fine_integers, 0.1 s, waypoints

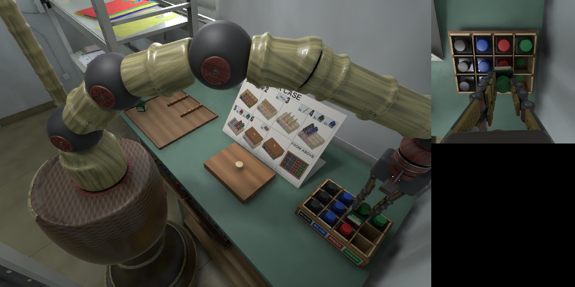R 709 -403 162, -1 1 -100, 37 -93 -1, 25. Base. Camera 231 -543 715, 23 66 -72, 94 -35 -2
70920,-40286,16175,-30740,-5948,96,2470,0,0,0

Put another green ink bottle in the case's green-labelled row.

72323,-42445,15896,-30703,-6596,40,1478,25,-22,7
